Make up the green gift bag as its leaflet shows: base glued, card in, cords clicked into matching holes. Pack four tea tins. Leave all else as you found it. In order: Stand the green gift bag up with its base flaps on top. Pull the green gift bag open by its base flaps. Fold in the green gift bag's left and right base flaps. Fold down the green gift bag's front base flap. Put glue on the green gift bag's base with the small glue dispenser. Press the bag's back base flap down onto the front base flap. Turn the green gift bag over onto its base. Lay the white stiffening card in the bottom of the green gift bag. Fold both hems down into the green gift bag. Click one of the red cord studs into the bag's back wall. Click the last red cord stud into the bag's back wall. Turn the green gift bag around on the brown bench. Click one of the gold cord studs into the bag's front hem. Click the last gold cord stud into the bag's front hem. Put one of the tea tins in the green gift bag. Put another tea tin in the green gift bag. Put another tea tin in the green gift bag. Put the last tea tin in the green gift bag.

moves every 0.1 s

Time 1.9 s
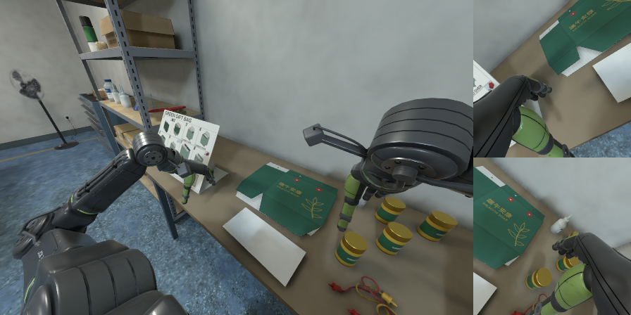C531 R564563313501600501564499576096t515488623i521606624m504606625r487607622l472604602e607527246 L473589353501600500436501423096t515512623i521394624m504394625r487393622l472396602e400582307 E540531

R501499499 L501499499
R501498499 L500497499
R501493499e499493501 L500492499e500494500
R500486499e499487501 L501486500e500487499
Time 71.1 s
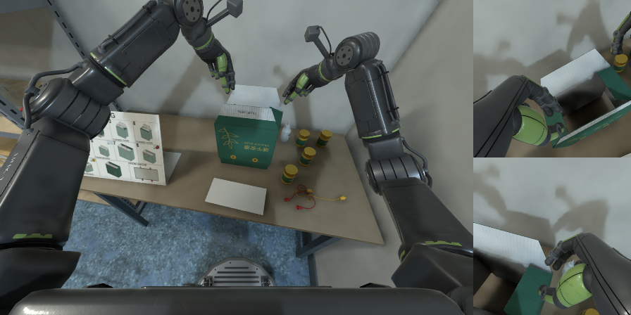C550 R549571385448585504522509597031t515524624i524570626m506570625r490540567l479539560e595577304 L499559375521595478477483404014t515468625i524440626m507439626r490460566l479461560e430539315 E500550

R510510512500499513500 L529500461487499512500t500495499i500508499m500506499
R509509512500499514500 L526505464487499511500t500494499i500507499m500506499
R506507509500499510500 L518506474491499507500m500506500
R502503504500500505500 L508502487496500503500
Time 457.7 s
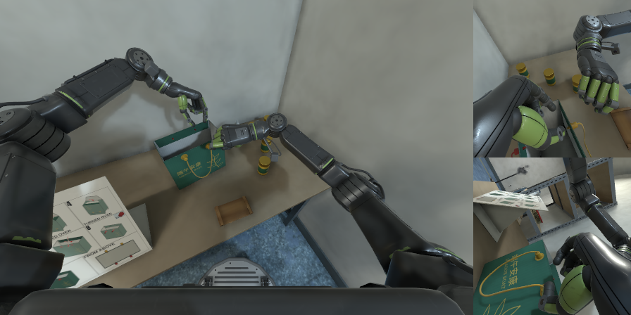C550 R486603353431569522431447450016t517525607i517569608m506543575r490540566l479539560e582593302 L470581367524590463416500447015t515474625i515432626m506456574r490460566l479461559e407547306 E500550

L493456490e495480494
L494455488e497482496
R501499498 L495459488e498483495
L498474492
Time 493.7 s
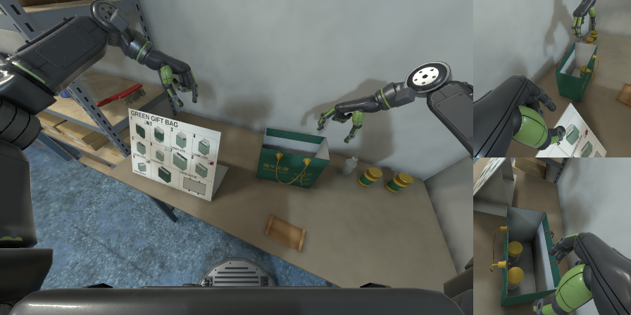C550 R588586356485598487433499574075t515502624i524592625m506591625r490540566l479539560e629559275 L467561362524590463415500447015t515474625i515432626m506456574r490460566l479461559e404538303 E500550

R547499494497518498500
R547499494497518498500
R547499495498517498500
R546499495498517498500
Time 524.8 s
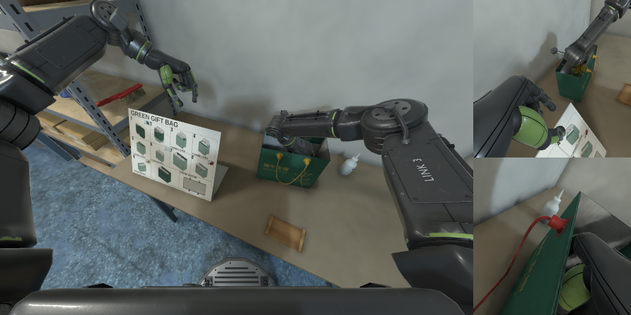C550 R572633367512599512597491476043t515515624i524573626m506574625r490543556l478541551e581550315 L467561362524590463415500447015t515474625i515432626m506456574r490460566l479461559e404538303 E500550

hold
hold
hold
hold
R500501498
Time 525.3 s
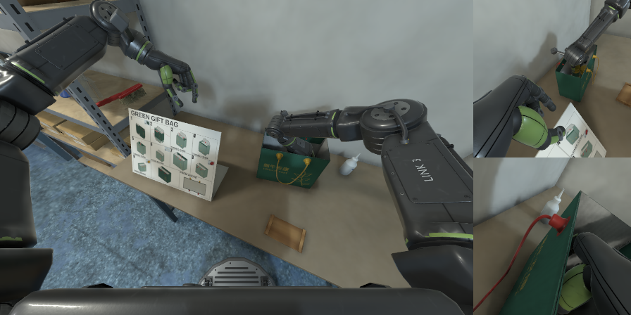C550 R572633367512599512597491476043t515515624i524573626m506574625r490543556l478541551e581550315 L467561362524590463415500447015t515474625i515432626m506456574r490460566l479461559e404538303 E500550

R500503498
R500505499e500509499
R501505499e500511500
R500499499e497501501
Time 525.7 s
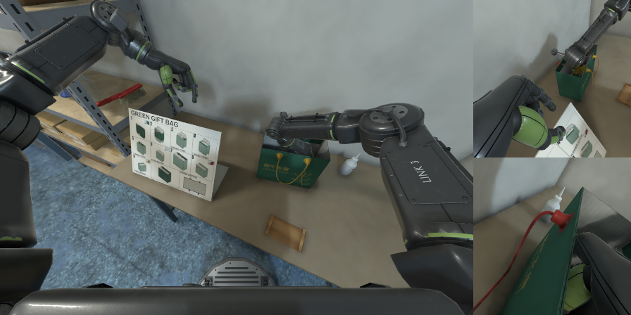C550 R572634367512599512597491476043t515515624i524573626m506574625r490543556l478541551e582552315 L467561362524590463415500447015t515474625i515432626m506456574r490460566l479461559e405538303 E500550

R500498499
hold
hold
hold
hold
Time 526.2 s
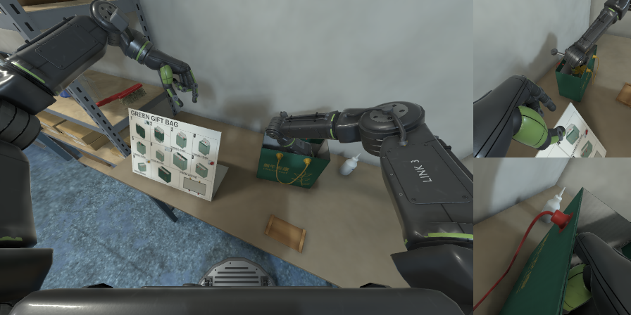C550 R571634367512599512597491476043t515515624i524573626m506574625r490543556l478541551e581551315 L467561362524590463415500447015t515474625i515432626m506456574r490460566l479461559e404538303 E500550

Rt502526495i498487497m500487497
Rt501511499i499495499m500494499
R501499499t500499500i500501500m500501500
Rt500498500i500503500m500503500
Rt500496500i500505500m500505500
Rt500493500i500511500m500509500r500498504l500500502
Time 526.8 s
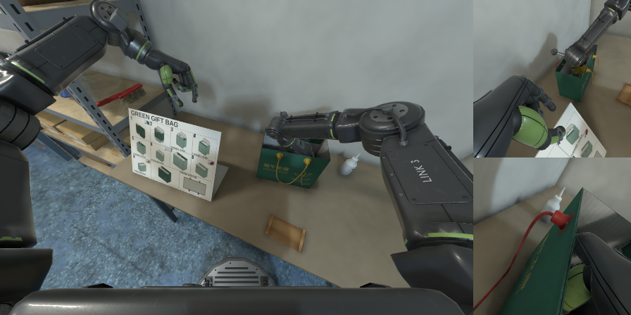C550 R572634367512599512597491476050t515512624i524576626m506577626r490543556l478541551e581551315 L467561362524590463415500447015t515474625i515432626m506456574r490460566l479461559e404538303 E500550

Rt500496500i500508500m500507500r500499503l500499503
Rt500499500m500504500r500498507l501498506
Rt500502500r500500504
Rr500500504l500500503
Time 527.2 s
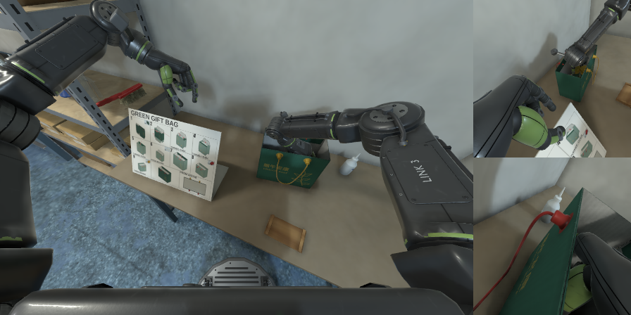C550 R572634367512599512597491476060t515509624i524584626m506584626r490541562l479540556e581551315 L467561362524590463415500447015t515474625i515432626m506456574r490460566l479461559e404538303 E500550

Rr500500502l500500502
Rr500500502l500500502
hold
Rr500499501
R500490499r500499501
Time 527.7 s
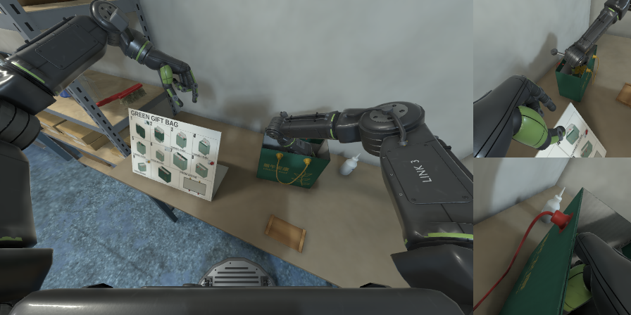C550 R572634367512599512597491477059t515510624i524584626m506584626r490541565l479540559e581551315 L467561362524590463415500447015t515474625i515432626m506456574r490460566l479461559e404538303 E500550

R499477499
R493465501r500499501
R486456503l500499501
R485451503r500500501e493475499
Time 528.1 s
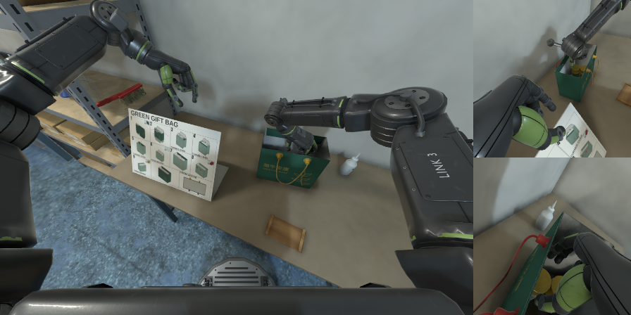C550 R567617368512599512597491476059t515510624i524584626m506584626r490540566l479539559e581544314 L467561362524590463415500447015t515474625i515432626m506456574r490460566l479461559e404538303 E500550

R489448500e496472497
R495447496e500471495
R499448492
R497449489
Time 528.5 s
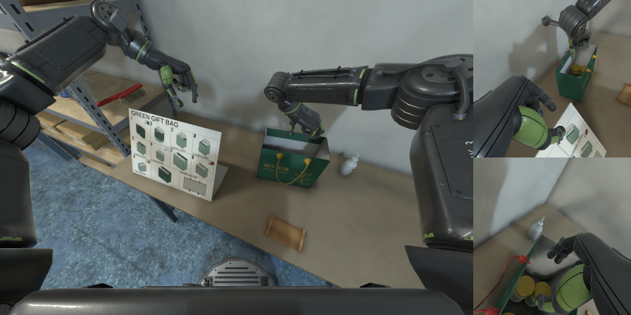C550 R565595366512599512597491477059t515510624i524584626m506584626r490540566l478539560e582531312 L467561362524590463415500447015t515474625i515432626m506456574r490460566l479461559e404538303 E500550

R491452485e496468490
R478460484e483466492
R465468483e472470495
R457473483e464473496
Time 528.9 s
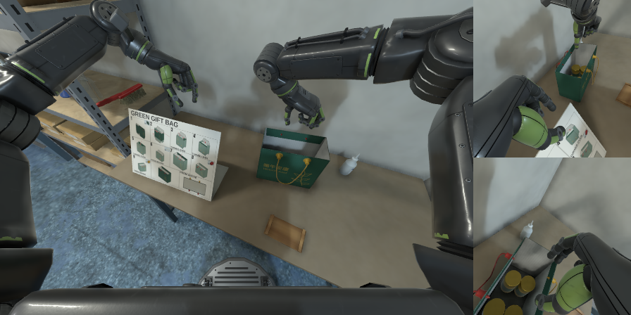C550 R553578359512599512597491477059t515510624i524584626m506584626r490540566l478539560e577516308 L467561362524590463415500447015t515474625i515432626m506456574r490460566l479461559e404538303 E500550

R457477484e464480496
R471485489e476490498
R491494495
hold
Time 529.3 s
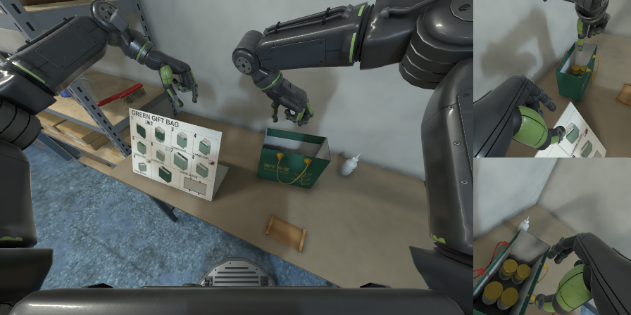C550 R543573356512599512597491476059t515510624i524584626m506584626r490540566l478539560e567510307 L467561362524590463415500447015t515474625i515432626m506456574r490460566l479461559e405538303 E500550

R503500499
hold
hold
hold
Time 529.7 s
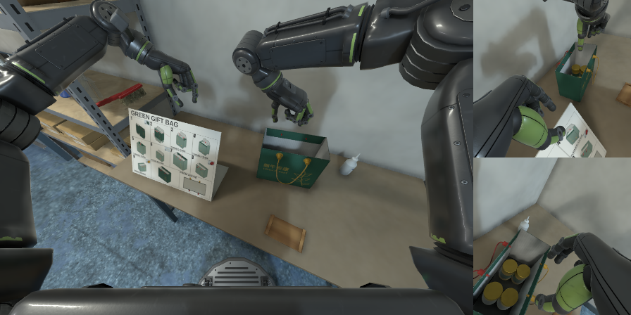C550 R543573355512599512597491476059t515510624i524584626m506584626r490540566l478539560e567510307 L467561362524590463415500447015t515474625i515432626m506456574r490460566l479461559e405538303 E500550

hold
R505498480503500499500
R509496461506500498500
R509494456507500497500e511473479
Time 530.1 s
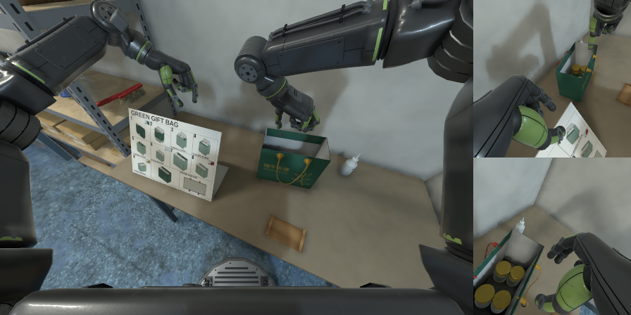C550 R545573345514597518597491476059t515510624i524584626m506584626r490540566l478539560e572507303 L467561362524590463415500447015t515474625i515432626m506456574r490460566l479461559e405538303 E500550

R508495459506500497500e484454465
R507496459505500497500e461442449
R508495456506501497500e449445438
R508495465505501498500e459464449
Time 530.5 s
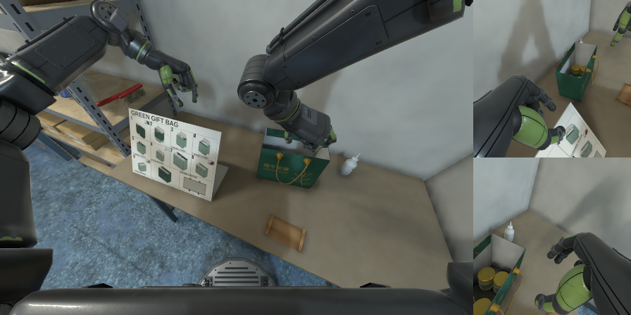C550 R549571328518594527596488475059t515510624i524584626m506584626r490540566l478539560e558484283 L467561362524590463415500447015t515474625i515432626m506456574r490460566l479461559e405538303 E500550

R505497483e482487477
hold
R503500501
hold
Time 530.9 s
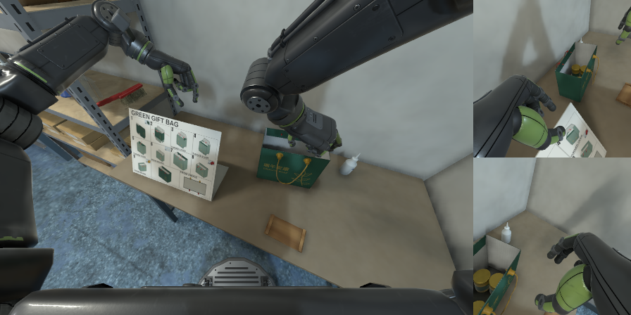C550 R549571326518595527596488475059t515510624i524584626m506584626r490540566l478539560e554481276 L467561362524590463415500447015t515474625i515432626m506456574r490460566l479461559e405538303 E500550

hold
hold
R500498497
hold
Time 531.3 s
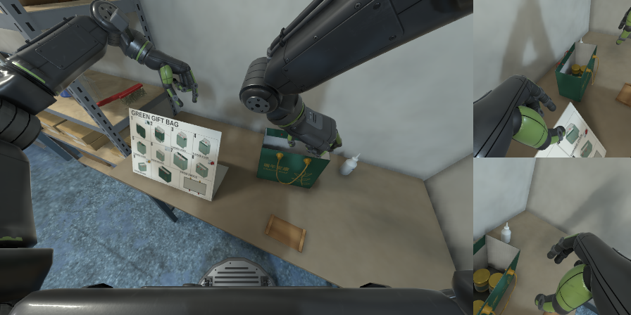C550 R549571326519594527596488475059t515510624i524584626m506584626r490540566l478539560e554481276 L467561362524590463415500447015t515474625i515432626m506456574r490460566l479461559e405538303 E500550

R501499499
hold
hold
hold
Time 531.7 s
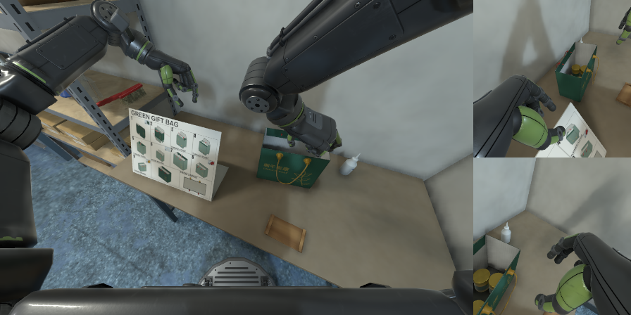C550 R549571326518595527596488475059t515510624i524584626m506584626r490540566l478539560e554481276 L467561362524590463415500447015t515474625i515432626m506456574r490460566l479461559e405538303 E500550

hold
hold
hold
hold
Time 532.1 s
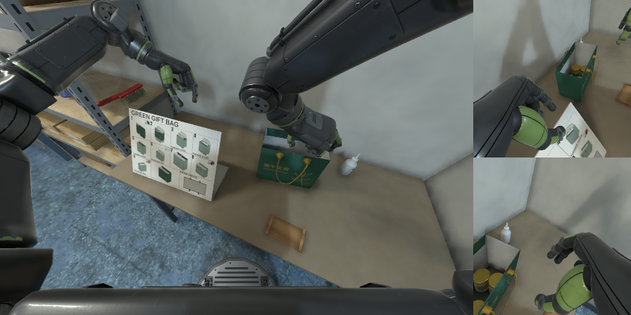C550 R549571326519594527596488475059t515510624i524584626m506584626r490540566l478539560e554481276 L467561362524590463415500447015t515474625i515432626m506456574r490460566l479461559e405538303 E500550

hold
hold
hold
hold
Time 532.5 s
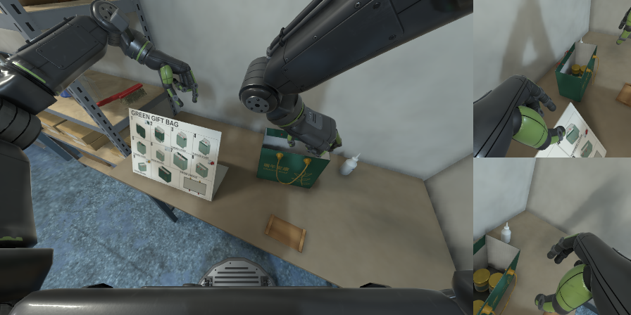C550 R549571326519594527596488475059t515510624i524584626m506584626r490540566l478539560e554481276 L467561362524590463415500447015t515474625i515432626m506456574r490460566l479461559e405538303 E500550

done
